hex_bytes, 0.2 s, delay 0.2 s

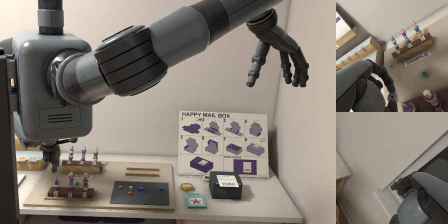R 252 176 893, 0 100 0, 92 0 40, 96, tips 17 -13 122, 29 106 123, 6 107 125, -18 107 121. L -403 658 1383, 1 100 0, 29 0 -96, 6, tips 17 -29 107, 25 -60 109, 6 -45 64, -13 -42 57. Base. Camera 782, 1 28 96, 100 -5 0

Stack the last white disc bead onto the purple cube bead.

80080080080080080000080080080080080080080080080080080080080D7FD87E800800800FFF800800800800800800800800800800800800800800800
